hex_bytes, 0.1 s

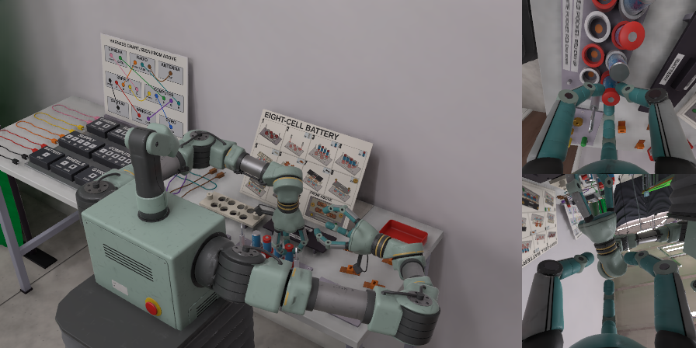R 144 1033 1337, -80 0 59, -42 -71 -57, 51, tips 0 -33 147, 29 16 146, -29 17 147. L 49 1191 1427, 0 100 2, -15 -2 99, 19, tips 0 19 146, 13 -8 146, -16 -9 146. Base. Camera 1263, -1 55 84, 100 3 0

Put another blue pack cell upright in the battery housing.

800800800800800800A3C8008008008008008008008008007FA80080D800800800F74800800800800800800800800800800800800
